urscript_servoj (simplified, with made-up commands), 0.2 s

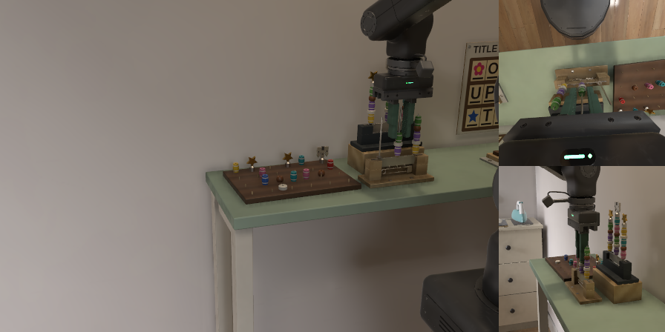R joints -16 20 99 0 61 12, 452 41 949, 0 0 -100, -6 100 0, 20. Torso joints 387. Camera -578 574 1262, 93 -19 -33, -21 -98 -1
servoj([-0.2709, 0.3413, 1.7318, -0.0012, 1.0689, 0.2111])
rq_move(209)
set_torso([0.387])

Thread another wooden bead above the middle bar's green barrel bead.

servoj([-0.2710, 0.3144, 1.7011, -0.0012, 1.1264, 0.2112])
